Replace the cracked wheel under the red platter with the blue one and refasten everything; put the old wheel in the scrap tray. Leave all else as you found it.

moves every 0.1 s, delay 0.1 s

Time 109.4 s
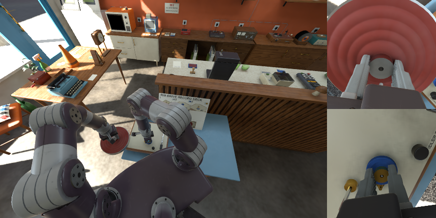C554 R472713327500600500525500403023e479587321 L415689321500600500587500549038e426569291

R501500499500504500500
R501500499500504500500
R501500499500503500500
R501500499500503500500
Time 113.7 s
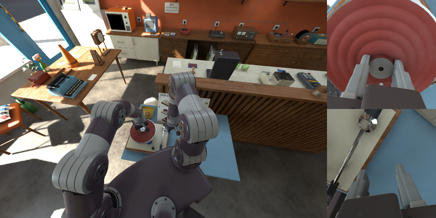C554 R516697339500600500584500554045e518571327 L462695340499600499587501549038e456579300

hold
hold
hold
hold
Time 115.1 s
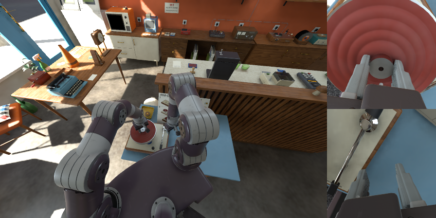C554 R516697339499600500584500554045e518571326 L462695340499600500587501548038e456579301

L500503498
L500502498
L500502499
L500503499
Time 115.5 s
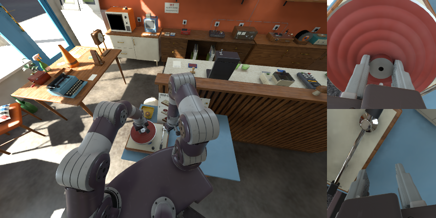C554 R516697339499600500584500554045e518571326 L462698340499600500587501549038e456581302

L499503499
L499503499
L500503499
L500503499
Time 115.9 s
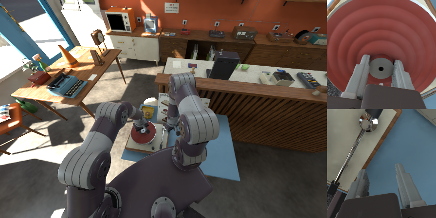C554 R516697339499600500584500554045e518571327 L462700340500600499587501549038e456583303

L499502499
L499502499
L499503499
L499503499
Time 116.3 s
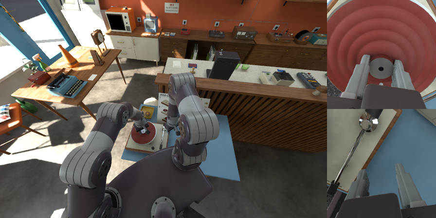C554 R516697339499600500584500554045e518571327 L462702340500600499587501549038e456585304

L499503499
L499503499
L499503499
L499503499
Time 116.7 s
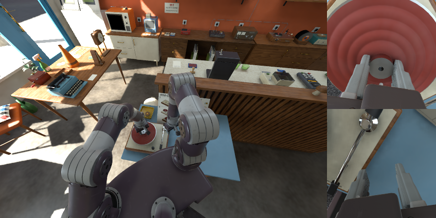C554 R516697339499600500584500554045e518571327 L462705340500600499587501548038e456587305

L500503499
L500503499
L499502499
L499502499
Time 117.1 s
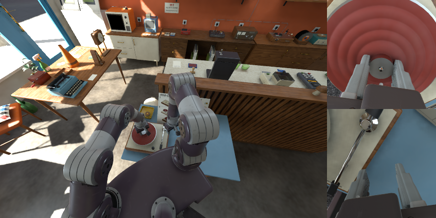C554 R516697339499600500584500554045e518571327 L462707340499600500587501549038e456589305

L499503499
L499503499
hold
hold
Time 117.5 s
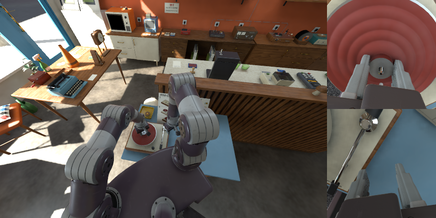C554 R516697339499600500584500554045e518571327 L462709340499600500587501549038e456591306

L499497499
hold
hold
hold
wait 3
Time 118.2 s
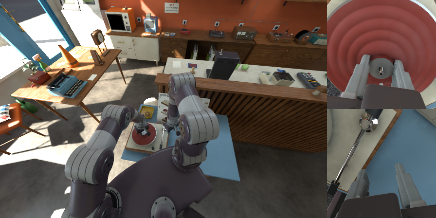C554 R516697339499600500584500554045e518571327 L462709340500600500587501549038e456591306

hold
L500499498500500500522
hold
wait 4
L499497499
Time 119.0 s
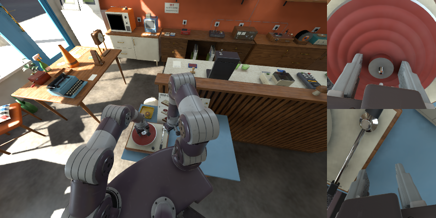C554 R516697339499600500584500554045e518571327 L462709340499600500587501548060e456590306

L499491499
R498499498 L498482499
R492500495 L493471499
R483502490500499500500 L484465500
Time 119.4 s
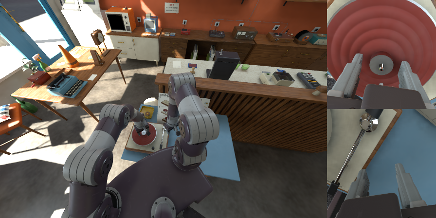C554 R515697339499600500584500554045e518571326 L462705340500600499587501548060e456587305

R469504483500498499500 L466471501
R457506476500498499500 L450482501500500500500
R450508470500498500500 L438489502
R450508465500497500500 L435490502
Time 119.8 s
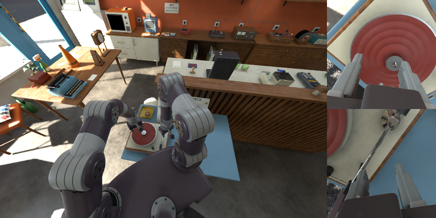C554 R503699333501600500583499556045e505572327 L449694341500600500588500548060e447578302

R456508460500497501500 L437490501
R463507462500498501500 L443492502
R474504471499498502500 L459494501
R483502482 L474496501
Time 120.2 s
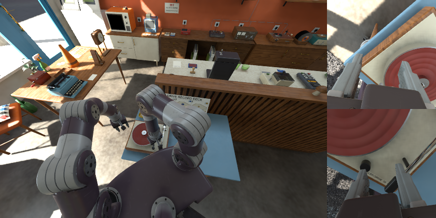C554 R486704318502600501581498558045e489577314 L424690343501600500588499548060e432577301

R492500492 L488498501
L497499500
hold
R500499499500500500500
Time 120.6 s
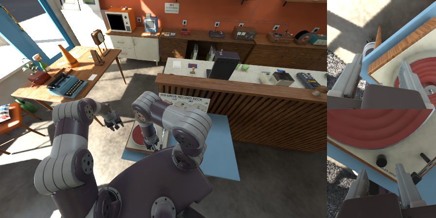C554 R481704313500600500580500559045e488578308 L417689343500600500588500548060e428578301

hold
R500500499
hold
hold
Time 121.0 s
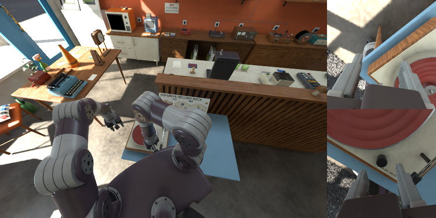C554 R481704313500600500581500559045e488578308 L417689343500600500587500548060e428578301

hold
L501499499
R501499500
L501499499
hold
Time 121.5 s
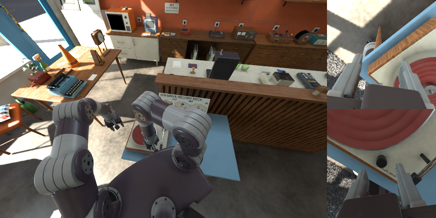C554 R481704314500600500580500559045e488578308 L417689343500600500587500548060e428578301

hold
R501501499
R501506498
R500513498
R501520499
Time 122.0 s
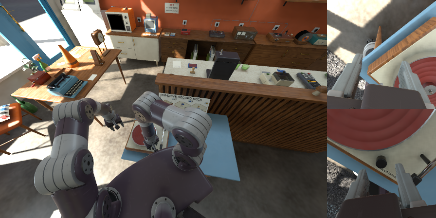C554 R481706313500600500580500559045e488579308 L417689343500600500587500548060e428577301

R501524499
R501519499
R500512499
R500506499 L501499499
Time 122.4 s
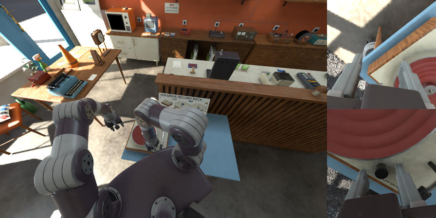C554 R481715313501600500580500559045e487588308 L417689343500600500587500548060e428577300

R500504499
hold
hold
hold
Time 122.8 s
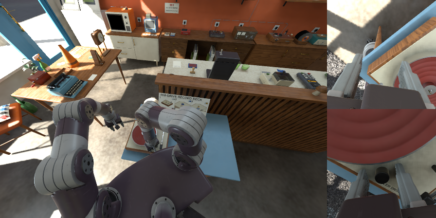C554 R481717313500600500580500559045e488590308 L417689343500600500587500548060e428577301

hold
R501499499500500500460
R501499499500500500460
R501500499500500500473
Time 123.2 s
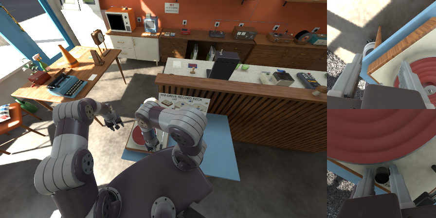C554 R481717313500600500580500559021e488590308 L417689343500600500587500548060e428577301

hold
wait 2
R500492499
R500483500
R498473503
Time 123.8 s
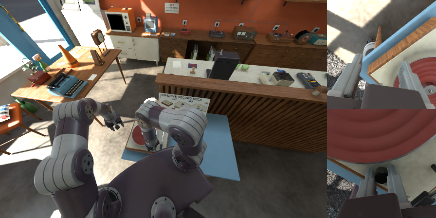C554 R481716313500600500580500559021e488589308 L417689343500600500587500548060e428577301

R494468508
R486471520500502500500
R479480531500503500500
R480488529
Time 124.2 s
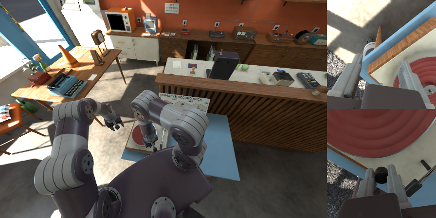C554 R478704318500600500581500559021e485577312 L417689343500600500587500548060e428578301

R486494520
R489495515501502500500
R490495514
R491495514
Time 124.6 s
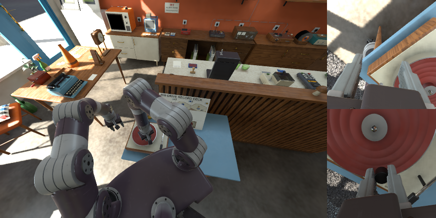C554 R471700328500600500582500557021e478573321 L417689343500600500587500548060e428577300

R490495515500501500500
R488496518500502500500
R484495523501502500500
R486499520
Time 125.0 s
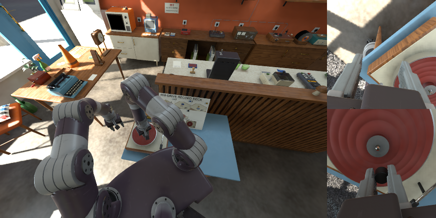C554 R467698335500600499584501555021e476572327 L417689343500600500587500548060e428577300

R493505511
R498507504
hold
R500500499
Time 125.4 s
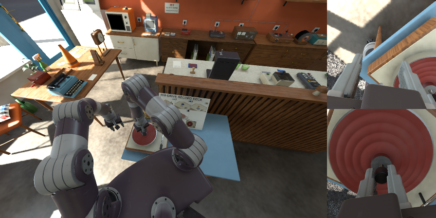C554 R463700341500600500584500554021e476575328 L417689343500600500587500548060e428577300

hold
hold
R500500500
R500501500
R500502499
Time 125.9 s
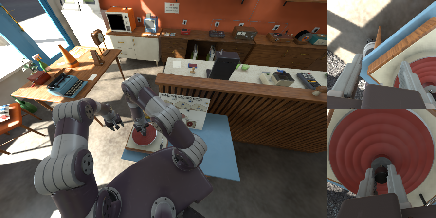C554 R463700341500600500584500554021e475575329 L417689343500600500587500548060e428577300

R500503499
R501504499
R501505499
R501505499
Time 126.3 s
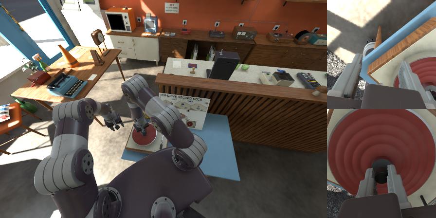C554 R463702341500600500584500554021e475576329 L417689343500600500587500548060e428577300

R500505500
R500505499
R500505499
R500505499
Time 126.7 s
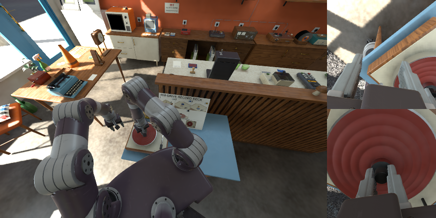C554 R463704341500600500584500554021e474579330 L417689343500600500587500548060e428577300

R500506499
R500507499
hold
hold
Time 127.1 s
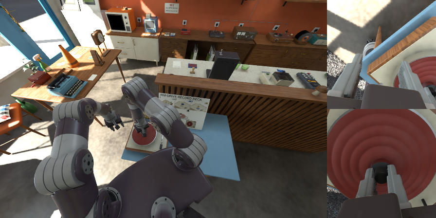C554 R462705342500600500584500554021e473579331 L417689343500600500587500548060e428578301

R500500500
hold
hold
hold
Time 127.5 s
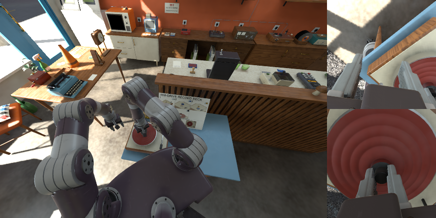C554 R463704341500600500584500554021e474579330 L417689343500600500587500548060e428578301

hold
hold
R500499499
R500498499
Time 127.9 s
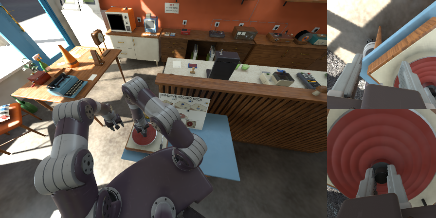C554 R463704341500600500584500554021e474579330 L417689343500600500587500548060e428577301

R500497499
hold
hold
R500499499
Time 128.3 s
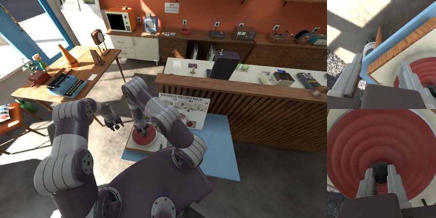C554 R463704341500600500584500554021e474579330 L417689343500600500587500548060e428577300

hold
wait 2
R501499499500500500539
hold
hold
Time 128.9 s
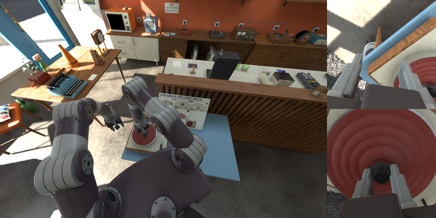C554 R463704341500600500584500554045e474579330 L417689343500600500587500548060e428577300

hold
R500497499
R500490499
R501481498
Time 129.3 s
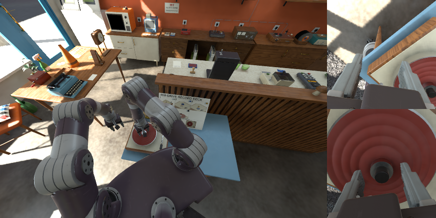C554 R463704341500600500584500554060e474579330 L417689343500600500587500548060e428577300

R503470496
R509464492
R518464484
R525468477
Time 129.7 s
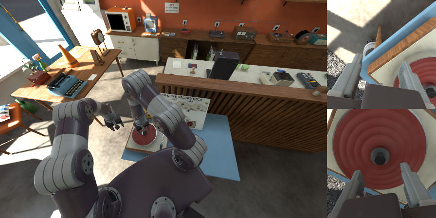C554 R465691339499600501584500554060e478568326 L417689343500600500587500548060e428577300

R528473474
R526478477
R519485483
R511491490
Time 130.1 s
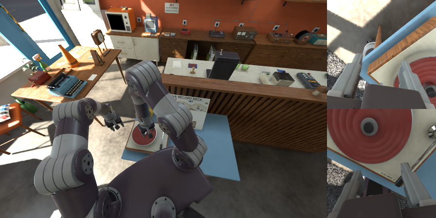C554 R475680329499600501584500554060e486556319 L417689343500600500587500548060e428577301

R504496495
hold
hold
hold
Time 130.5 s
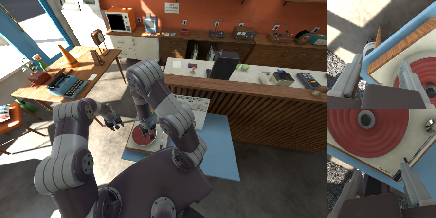C554 R477679327500600500584500554060e488553317 L417689343500600500587500548060e428577300

R501499499
hold
hold
hold
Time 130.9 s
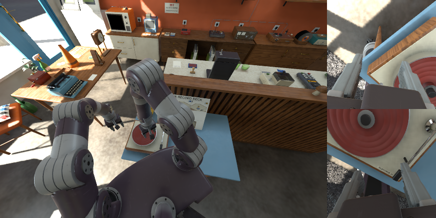C554 R477679327500600500584500554060e488553317 L417689343500600500587500548060e428577300

hold
hold
hold
hold
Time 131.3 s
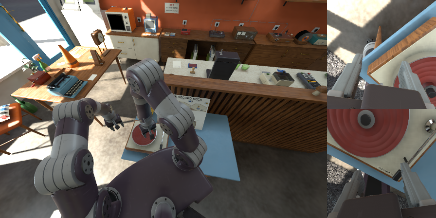C554 R477679327500600500584500554060e488553317 L417689343500600500587500548060e428577300

done
